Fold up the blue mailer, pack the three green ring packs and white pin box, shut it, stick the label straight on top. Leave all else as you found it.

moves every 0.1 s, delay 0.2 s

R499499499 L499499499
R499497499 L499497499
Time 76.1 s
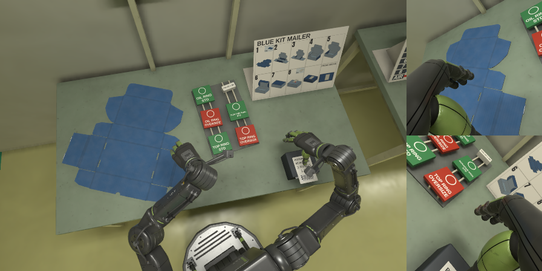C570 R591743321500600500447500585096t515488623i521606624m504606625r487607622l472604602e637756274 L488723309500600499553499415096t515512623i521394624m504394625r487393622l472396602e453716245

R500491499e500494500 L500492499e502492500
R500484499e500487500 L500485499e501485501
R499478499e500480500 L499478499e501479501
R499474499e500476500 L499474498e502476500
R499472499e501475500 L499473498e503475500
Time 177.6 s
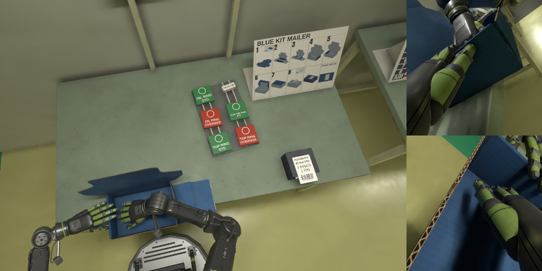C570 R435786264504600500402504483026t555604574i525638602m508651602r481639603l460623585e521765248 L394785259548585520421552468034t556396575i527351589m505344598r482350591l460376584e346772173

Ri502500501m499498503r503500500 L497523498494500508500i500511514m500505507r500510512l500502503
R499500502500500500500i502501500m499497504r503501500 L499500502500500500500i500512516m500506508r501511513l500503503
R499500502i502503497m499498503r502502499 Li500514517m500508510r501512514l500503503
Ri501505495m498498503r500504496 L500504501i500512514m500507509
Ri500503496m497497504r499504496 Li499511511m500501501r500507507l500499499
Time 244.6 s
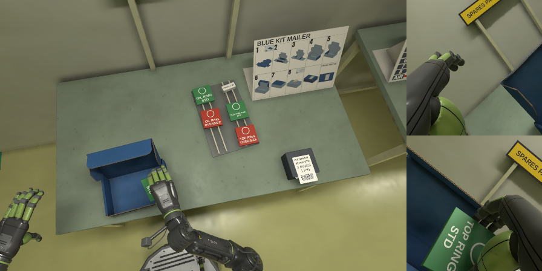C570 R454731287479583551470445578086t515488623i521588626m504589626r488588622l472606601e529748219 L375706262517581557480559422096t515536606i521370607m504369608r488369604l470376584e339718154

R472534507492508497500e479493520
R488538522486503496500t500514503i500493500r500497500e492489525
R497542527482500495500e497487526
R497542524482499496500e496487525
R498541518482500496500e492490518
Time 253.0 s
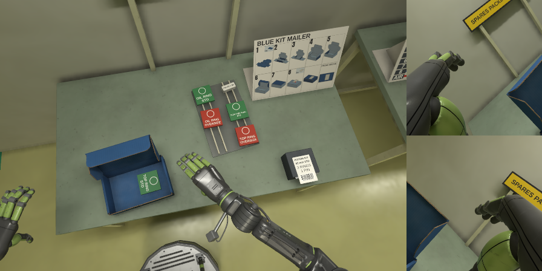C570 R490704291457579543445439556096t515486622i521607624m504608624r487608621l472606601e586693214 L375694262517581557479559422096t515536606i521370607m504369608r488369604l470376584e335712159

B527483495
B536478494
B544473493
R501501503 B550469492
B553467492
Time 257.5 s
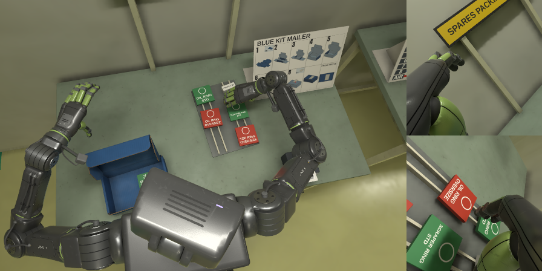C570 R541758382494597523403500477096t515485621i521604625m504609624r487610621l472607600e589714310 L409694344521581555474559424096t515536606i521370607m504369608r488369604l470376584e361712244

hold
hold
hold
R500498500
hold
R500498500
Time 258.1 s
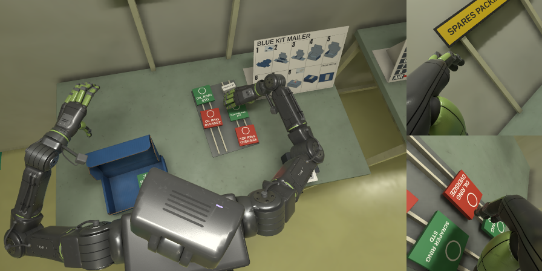C570 R541759383494597523403500477096t515485621i521604625m504609624r487610621l472607600e589714310 L409694344521581555474559424096t515536606i521370607m504369608r488369604l470376584e361712244

hold
hold
hold
R498513499
R497527500501499500500
R498533500
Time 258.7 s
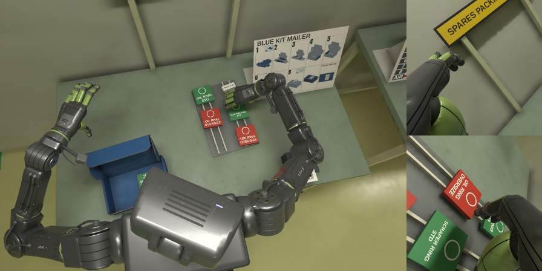C570 R541759383494597523403500477096t515485621i521604625m504609624r487610621l472607600e589715311 L409694344521581555474559424096t515536606i521370607m504369608r488369604l470376584e361712244

R499531500
R500525499
R500515498500500500500
R501507498
hold
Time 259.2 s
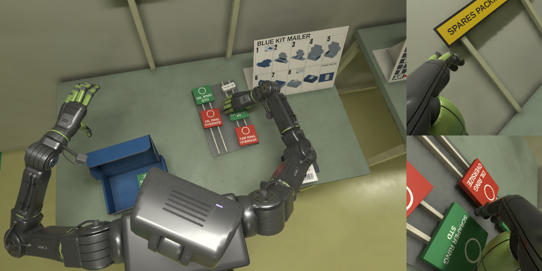C570 R540775384494597524403500476096t515485621i521604625m504609624r487610621l472607600e584720310 L409694344521581555474559424096t515536606i521370607m504369608r488369604l470376584e361712244

hold
hold
Rt500504502i500495501m500495501r500494501l500496503
Ri500495501
Rt500504502i500497500m500496501
Rt500503501i500506498m500494500r500494500l500497502
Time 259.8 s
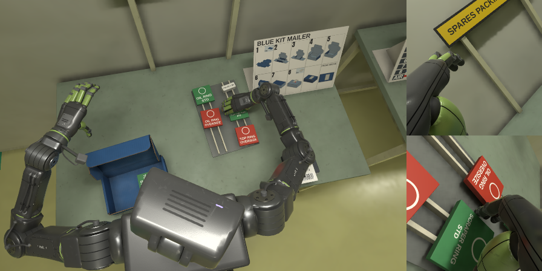C570 R540777383494597524403500476096t515486622i521602625m504608624r487608621l472606601e584721310 L409694344521581555474559424096t515536606i521370607m504369608r488369604l470376584e361712244

Rt500499500l500497502
Rm500495500r500495500l501496502
Rm500494500r500494500
Rl500497501
Rm500495501r500495500l500498501
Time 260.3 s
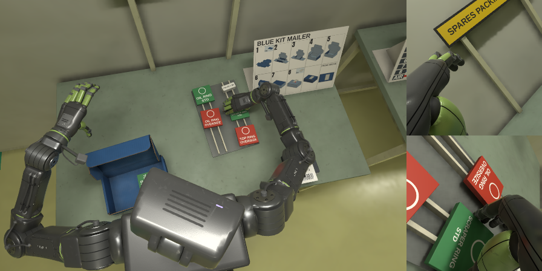C570 R540776383494597524403500476096t515487623i520599626m504598625r488598621l472599605e584720310 L409694344521581555474559424096t515536606i521370607m504369608r488369604l470376584e361712244

Rm500494501r500494500
Rm500495500r500494500l500504498
Rm500500499r500495500l500498501
Rt500507502i500502499r500504500l500496502
R500498499t500512503i500499500m500499500r500504500
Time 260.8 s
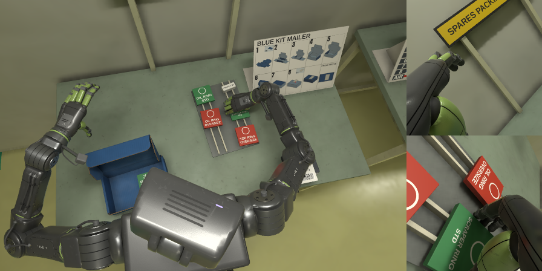C570 R540776383494597524403500476094t515486622i520599626m504591626r488589621l472599605e584720310 L409694344521581555474559424096t515536606i521370607m504369608r488369604l470376584e361712244

R500497499t500516504i500497501m500497500
R500496500m500494500
Rt500514503i500496501m500490500r500497500l500497501
R500498499t499512503i500495501r500497500
hold
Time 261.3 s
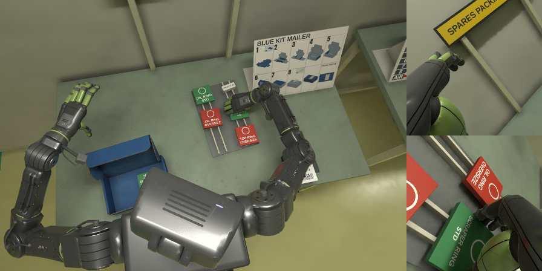C570 R540776384494597524403500476088t516492624i520597627m504594625r487593621l472594608e584720310 L409694344521581555474559424096t515536606i521370607m504369608r488369604l470376584e361712244

Rr500498500
hold
hold
hold
hold
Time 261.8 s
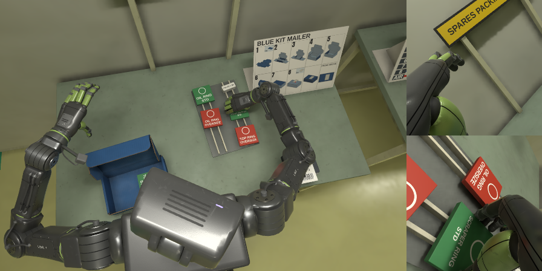C570 R540776383494597524403500476087t516491624i520595627m504592625r487591621l472591608e584720310 L409694344521581555474559424096t515536606i521370607m504369608r488369604l470376584e361712244

R501499499
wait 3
R500490499e504494502
R500479499
R500464499
R499453498
R499448497
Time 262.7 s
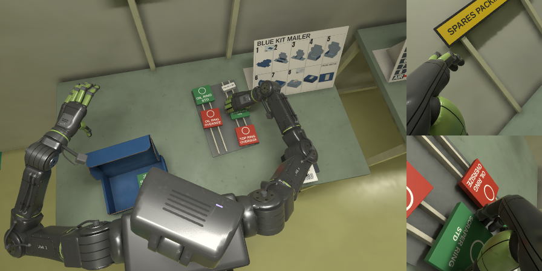C570 R540772383494597524403500476087t516491624i520595627m504592625r487591621l472591608e586718310 L409694344521581555474559424096t515536606i521370607m504369608r488369604l470376584e361712244

R499447496t498513502i501498500
R498448496
R498448495
R498449494
R498449494500501501500e504481506
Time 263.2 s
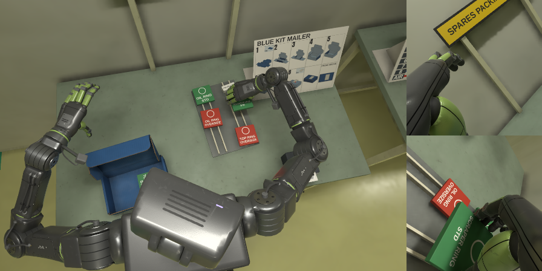C570 R539742382494597524403500476086t515492624i521595627m504593626r487590621l472591608e592708312 L409694344521581555474559424096t515536606i521370607m504369608r488369604l470376584e361712244

R496449493500505504500e506482503
R495451490499509507500
R494458488499515512500
R492467487500521516500
R492478486500524518500
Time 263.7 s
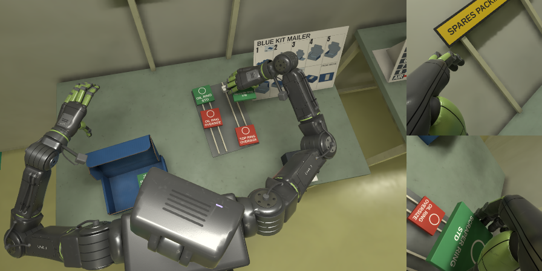C570 R537716377490597524401493486086t515492624i521595627m504593626r487590621l472591608e597700311 L409694344521581555474559424096t515536606i521370607m504369608r488369604l470376584e361712244

R492485486500524519500
R492490487500524519500
R492492487500524518500
R491493487500524518500e523476464
R491493487500523518500t500511502i499498500r500499501
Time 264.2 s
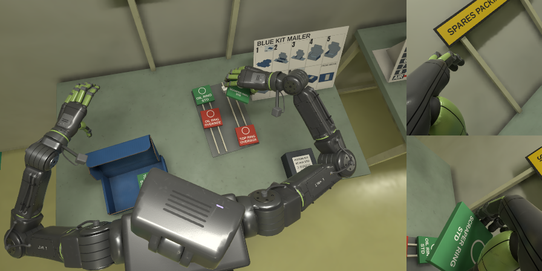C570 R532706371471590532412462529086t515492624i521595627m504593626r487590621l472591608e610698293 L409694344521581555474559424096t515536606i521370607m504369608r488369604l470376584e361712244

R492493488500520516500
R491494489500516514500e507487485
R491495490500513512500e501512491
R495497494500509508500
R500498498
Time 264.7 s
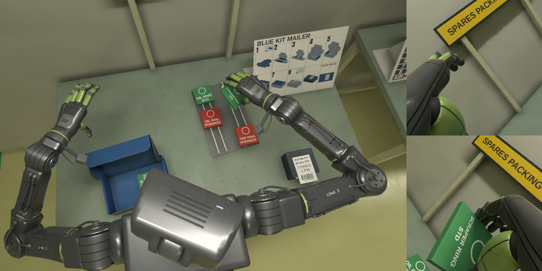C570 R526704366462581545443441557086t515492624i520594627m504593626r487590622l472591608e616689281 L409694344521581555474559424096t515536606i521370607m504369608r488369604l470376584e361712244

hold
hold
hold
B495503501
B486508504
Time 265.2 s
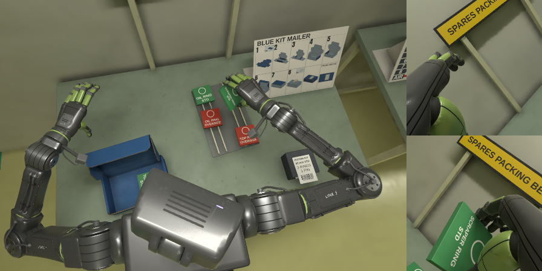C570 R526703365460579547449439560086t515492624i520594627m504593626r487590622l472591608e616692281 L409694344521581555474559424096t515536606i521370607m504369608r488369604l470376584e361712244

B475514507
B465519510
B457523512
B450527514
B446530515
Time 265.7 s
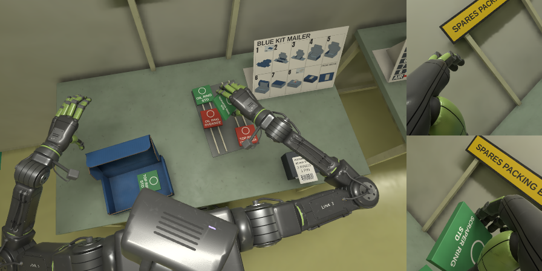C570 R517703350459579546447439559086t515492624i520594627m504593626r487590622l472591608e610691268 L401694326519581556476559423096t515536606i521370607m504369608r488369604l470376584e356712224

B444531516
B443531516
B444530515
B449527514
B456524513
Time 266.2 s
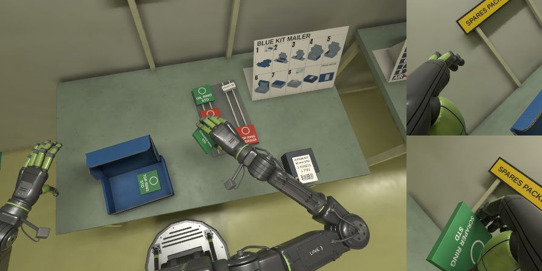C570 R500703319457579543444439555086t515492624i520594627m504593626r487590622l472591608e597692242 L385694287516581557480559422096t515536606i521370607m504369608r488369604l470376584e347712184

B463520511
B472516508
Rt498511502i500497501m501490499 B483510505
B493504502
hold
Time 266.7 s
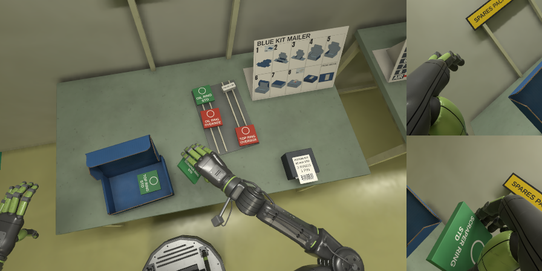C570 R491703298455579542442438553086t515492624i520595627m504593626r487590622l472591608e591692227 L377694263514580558483559421096t515536606i521370607m504369608r488369604l470376584e342712160

hold
hold
hold
hold
Rt500511502
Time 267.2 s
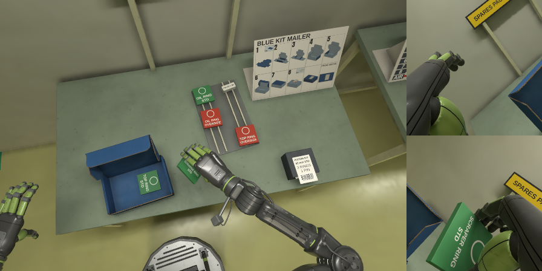C570 R491704300455579542442439553086t514492624i520594627m504592625r487590622l472591608e591692227 L378694265514581557483559421096t515536606i521370607m504369608r488369604l470376584e342712159

hold
hold
hold
R485512494500506497500e485538511
R468524489501512495500e466566524
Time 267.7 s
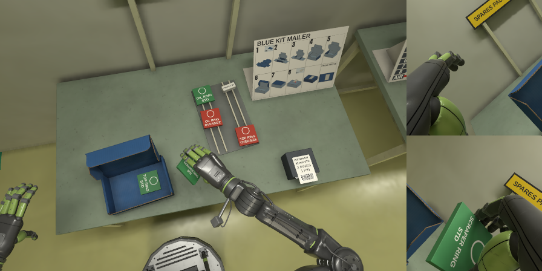C570 R491703299455579542442439553086t515492624i520594627m504592625r487590622l472591608e591692227 L377694264514581557483559421096t515536606i521370607m504369608r488369604l470376584e342712159

R458526488502516494500e448575532
R456528487502517493500e433572529
R455529486502518493500e422567522
R455530486502518493500
R455531486502518492500
